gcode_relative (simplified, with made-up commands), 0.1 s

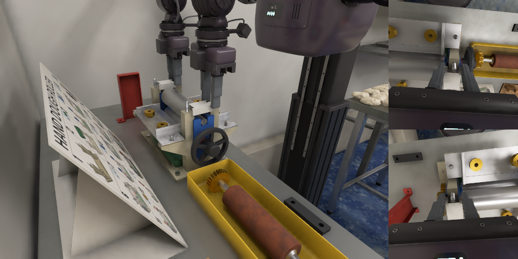R 409 -124 184, 0 0 -100, 2 100 0, 31. L 410 75 185, 0 0 -100, 0 100 0, 31. Base. Camera 696 526 391, -42 -78 -47, -88 48 -1

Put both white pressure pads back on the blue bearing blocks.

T1 G91 G1 X-0.4 Y0.0 Z-2.1 A0.0 B0.0 C0.0 S22.6
T2 G91 G1 X0.1 Y0.4 Z-2.1 A0.0 B0.0 C0.0 S20.7
